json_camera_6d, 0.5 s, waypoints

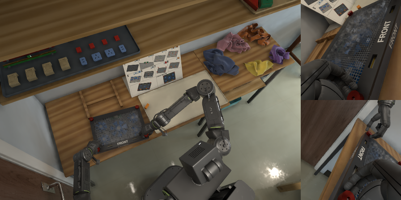R -25 223 1366, -4 47 88, -97 21 -15, 26, tips 13 20 104, 20 59 105, 5 58 105, -8 34 55, -18 33 50. L -320 302 1311, -4 47 88, -28 84 -46, 26, tips 12 -20 104, 19 -59 105, 5 -59 105, -8 -33 55, -18 -33 50. Base. Camera 1362, 4 -47 -88
{"right": {"position": [-0.025, 0.223, 1.366], "rotation": [0.253, 0.858, -0.447, -0.967, 0.207, -0.151], "gripper": 0.026, "thumb": [0.013, 0.020, 0.104], "index": [0.020, 0.059, 0.105], "middle": [0.005, 0.058, 0.105], "ring": [-0.008, 0.034, 0.055], "little": [-0.018, 0.033, 0.050]}, "left": {"position": [-0.320, 0.302, 1.311], "rotation": [0.960, 0.260, -0.099, -0.276, 0.843, -0.462], "gripper": 0.026, "thumb": [0.012, -0.020, 0.104], "index": [0.019, -0.059, 0.105], "middle": [0.005, -0.059, 0.105], "ring": [-0.008, -0.033, 0.055], "little": [-0.018, -0.033, 0.050]}, "base": [0.000, 0.000, 0.000]}

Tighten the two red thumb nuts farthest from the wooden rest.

{"right": {"position": [-0.026, 0.223, 1.366], "rotation": [-0.656, 0.651, -0.382, -0.753, -0.594, 0.282], "gripper": 0.003, "thumb": [0.016, 0.054, 0.089], "index": [0.018, 0.041, 0.099], "middle": [0.005, 0.041, 0.098], "ring": [-0.008, 0.034, 0.052], "little": [-0.018, 0.033, 0.048]}, "left": {"position": [-0.319, 0.301, 1.310], "rotation": [0.826, 0.510, -0.239, -0.562, 0.718, -0.409], "gripper": 0.000, "thumb": [0.016, -0.051, 0.093], "index": [0.018, -0.044, 0.101], "middle": [0.004, -0.044, 0.099], "ring": [-0.008, -0.033, 0.053], "little": [-0.018, -0.033, 0.048]}, "base": [0.000, 0.000, 0.000]}
